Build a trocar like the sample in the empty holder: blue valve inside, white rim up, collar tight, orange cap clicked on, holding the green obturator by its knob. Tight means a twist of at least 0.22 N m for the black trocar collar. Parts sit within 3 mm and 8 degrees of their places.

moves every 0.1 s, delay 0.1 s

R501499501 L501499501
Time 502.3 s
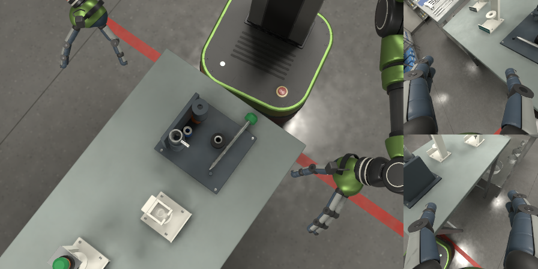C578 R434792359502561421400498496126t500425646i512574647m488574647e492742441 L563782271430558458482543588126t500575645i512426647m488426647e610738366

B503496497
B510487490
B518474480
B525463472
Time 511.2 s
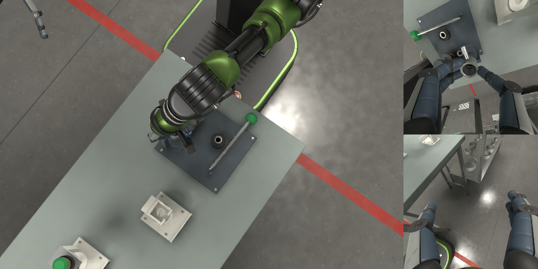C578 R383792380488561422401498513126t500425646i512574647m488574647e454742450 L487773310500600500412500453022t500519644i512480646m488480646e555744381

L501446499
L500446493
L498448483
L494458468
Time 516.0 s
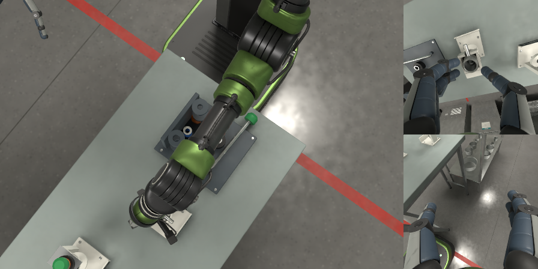C578 R383792379488561422401498513126t500425646i512574647m488574647e454742450 L479779265503600500413503450041t500530645i512472647m488471647e538729348

L511472516499514500500t500516501i500484500m500484500
L514479520499516500500t500523500i500476500m500477500
L515485523499516500500t500527500i500473500m500473500
L516490524499516500500t500527500i500474500m500474500
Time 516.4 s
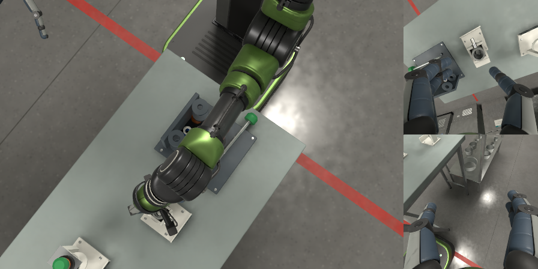C578 R383792380488561422401498513126t500425646i512574647m488574647e454742450 L482771271503600497406502467085t500552646i512449647m488449647e541732352

L517494525499516500500t500521500i500480500m500480500
L517497525499516500500i500487499m500487499
L517499525499517500500t500507499i500493499m500492499
L517501525499517500500
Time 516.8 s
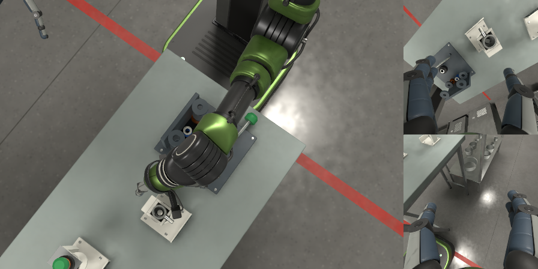C578 R383792380488561422401498513126t500425646i512574647m488574647e454742450 L488770280502600495401501486126t500573646i512428647m488428647e546736358

L517502525499517500500i500498500
L517504525499516500500
L517505525499516500500
L517507525499516500500
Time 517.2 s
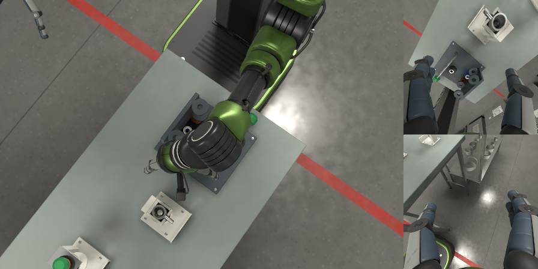C578 R383792380488561422401498513126t500425646i512574647m488574647e454742450 L494771288500600492400501506126t500575645i512426647m488426646e550740365

L516509525499516500500
L516511524499516500500
L515513522499517500500
L514515521499517501500
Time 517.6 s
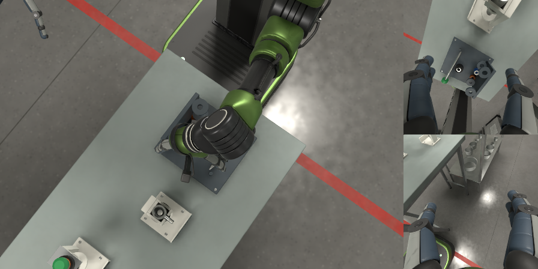C578 R383792380488561422401498513126t500425646i512574647m488574647e454742450 L499775298498600490404501529126t500576645i512426647m488426646e555742372

L513518520499517501500
L512520518499516500500
L512522516498516500500
L511524515498516500500
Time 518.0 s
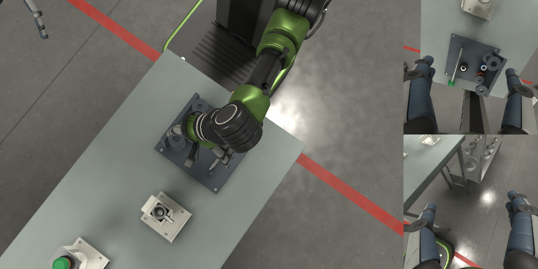C578 R383792380488561422401498513126t500425646i512574647m488574647e454742450 L503782303496599489411501545126t500576645i512426647m488426646e558744377

L509525513498516500500
L508526511499516500500
L507527509499516500500
L506529508499517500500
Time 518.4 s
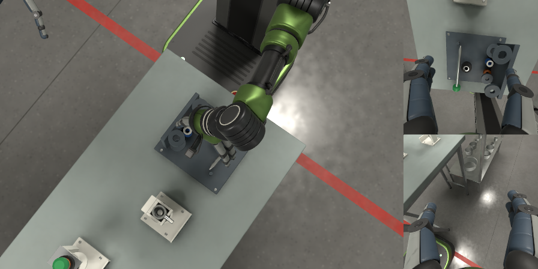C578 R383792380488561422401498513126t500425646i512574647m488574647e454742450 L505791307494599488422502562126t500575645i512426647m488426646e559744380

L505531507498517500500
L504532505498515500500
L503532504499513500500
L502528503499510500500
